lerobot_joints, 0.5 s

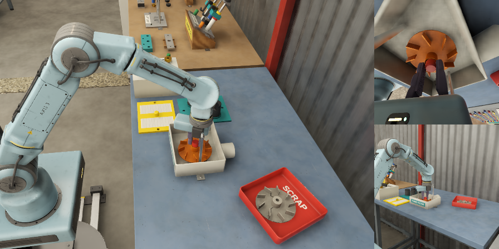R joints -10 31 -9 92 -13 68 96, 590 38 51, 0 0 -100, 91 -42 0, 22. Torso joints 393. Base. Camera 437 -581 715, 13 72 -68, 99 -15 3
{"j1.pos": -9.9, "j2.pos": 30.5, "j3.pos": -8.6, "j4.pos": 92.3, "j5.pos": -13.1, "j6.pos": 67.6, "j7.pos": 95.6, "grip.pos": 31, "t1.pos": 393.4, "forward.pos": 0.0, "left.pos": 0.0, "turn_left.pos": 0.0}

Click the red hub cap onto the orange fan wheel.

{"j1.pos": -9.7, "j2.pos": 30.4, "j3.pos": -8.7, "j4.pos": 90.6, "j5.pos": -13.9, "j6.pos": 69.9, "j7.pos": 94.7, "grip.pos": 47, "t1.pos": 393.5, "forward.pos": 0.0, "left.pos": -0.1, "turn_left.pos": 0.0}
